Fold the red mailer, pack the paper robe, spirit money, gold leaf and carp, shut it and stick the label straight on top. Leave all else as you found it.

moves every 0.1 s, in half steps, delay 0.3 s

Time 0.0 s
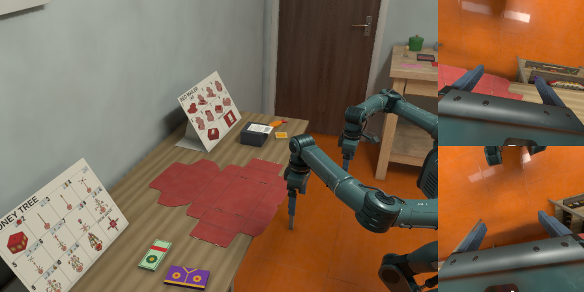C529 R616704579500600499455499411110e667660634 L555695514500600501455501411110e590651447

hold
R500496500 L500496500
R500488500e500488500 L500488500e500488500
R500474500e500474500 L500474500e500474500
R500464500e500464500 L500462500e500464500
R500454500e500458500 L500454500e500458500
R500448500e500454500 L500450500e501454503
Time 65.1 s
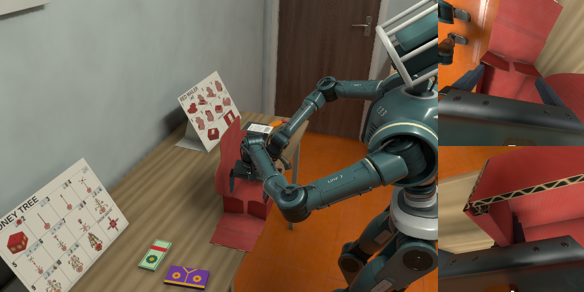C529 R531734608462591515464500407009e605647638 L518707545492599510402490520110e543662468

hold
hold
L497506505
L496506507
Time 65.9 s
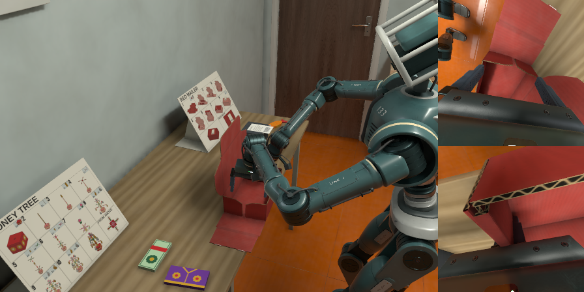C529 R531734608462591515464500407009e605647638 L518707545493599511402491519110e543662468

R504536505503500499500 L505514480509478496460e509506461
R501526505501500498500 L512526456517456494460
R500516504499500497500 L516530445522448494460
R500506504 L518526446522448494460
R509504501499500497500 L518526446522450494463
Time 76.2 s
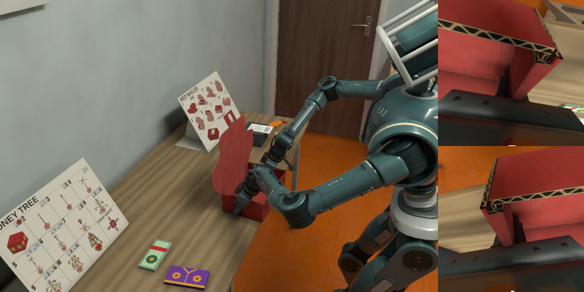C529 R536734608463591517462502408011e606647639 L507734554463591519454500411009e545668472

R499518506495516501500 L499516495498500496500
R485516510 L493512496498496496500
R472516516500498500500e492500490 L488512497498492496500
R466516519500492500500 L487512499498490496500
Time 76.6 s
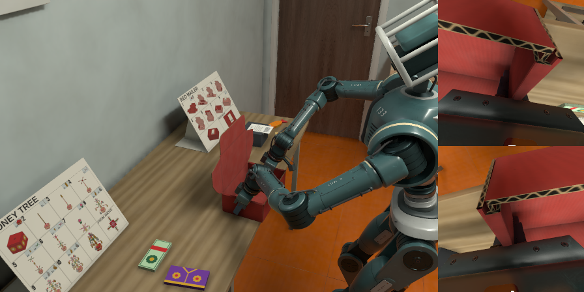C529 R536734608464592518457501410010e606648639 L507734554463591519454500411009e545669472

R468516518502492501500 L488512500498492496500
R480516514 L492512498498494496500
R492516509502498501500 L498512496
hold
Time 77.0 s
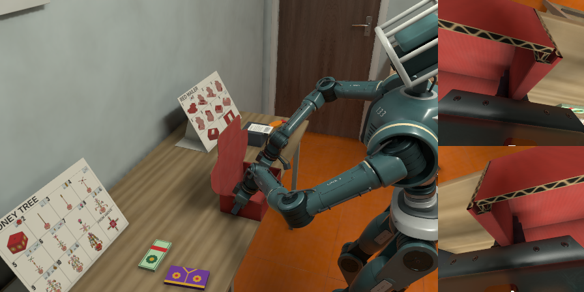C529 R530734610464592515461500408009e604647637 L505734554463591516460500408009e545669474

hold
R497502501500500500500 L497502501500500500500
hold
hold
hold
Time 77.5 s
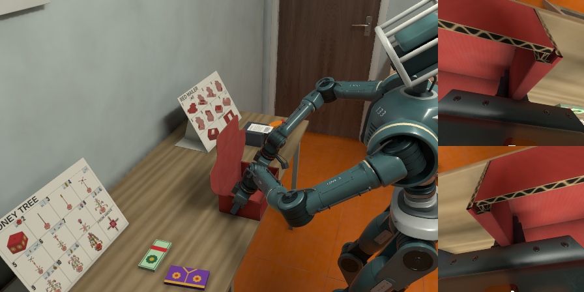C529 R529734610464592515461500408009e604647637 L505734554463591516461500408009e545669475

hold
R500500500 L500500500
hold
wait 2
R500500500500500500531 L500500500500500500540
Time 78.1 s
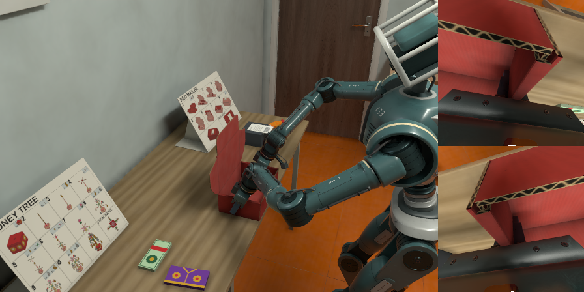C529 R529734610464592515461500408009e604647637 L504734554463591516461500408009e545669475

L500500500500500500540
L500502500500500500540
L500502500500500500540
L500502500500500500540
L500502500500500500540
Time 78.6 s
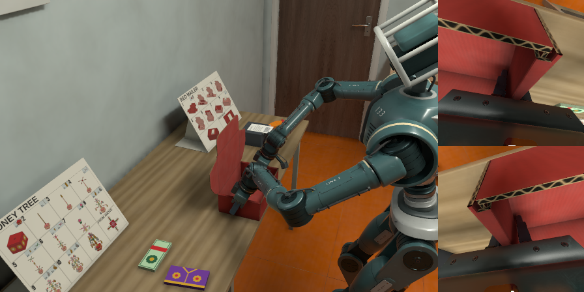C529 R529734610464592515461500408032e604647637 L504734554463591516461500408027e545668475

L500502500500500500540
L500502500500500500540
L500502500500500500535
hold
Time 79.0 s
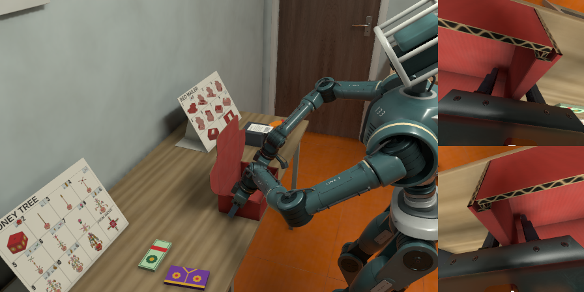C529 R529734610464592515461500408040e604647637 L504734554463591516461500408063e545668475

hold
hold
hold
hold
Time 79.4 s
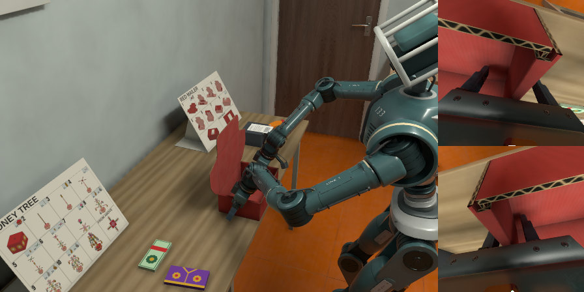C529 R529734610464592515461500408040e604647637 L504734554463591516461500408098e545668475

R499500502 L500500500
R499488502 L502486501499500497500
R501468503 L504466500
R508436498 L511436497
R516408493 L521412492
R518396492e518438525 L524400484
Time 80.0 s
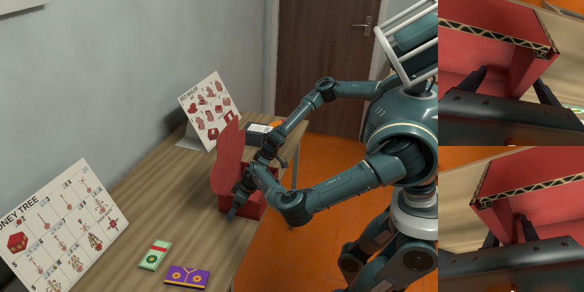C529 R529732610464592515461500408040e605645638 L505732554464592515461500408098e545667474

R517402491e515442518 L513406473
R510440494e508466510 L482442440498496499500
R503480499 L450480408500494500500
L437502391500494500500e515480419
